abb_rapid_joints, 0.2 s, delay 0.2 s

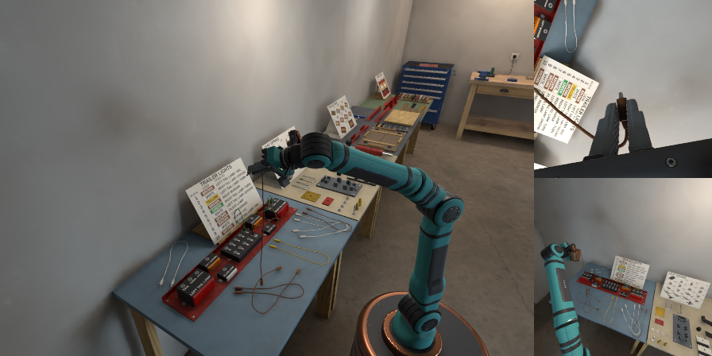R joints -12 2 63 -38 64 91, 777 24 1395, 79 -40 -46, 61 39 69, 11. Base. Camera 760 895 1859, -3 -87 -49, -100 4 -1
MoveAbsJ [-11.9,2.4,63.1,-38.4,64.2,90.9], vmax, fine, tool0;
g_MoveTo 11.0;
Set_base [0.0,0.0,0.0];

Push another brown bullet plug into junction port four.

MoveAbsJ [-12.9,5.7,53.9,-41.1,69.0,84.2], vmax, fine, tool0;
g_MoveTo 0.0;
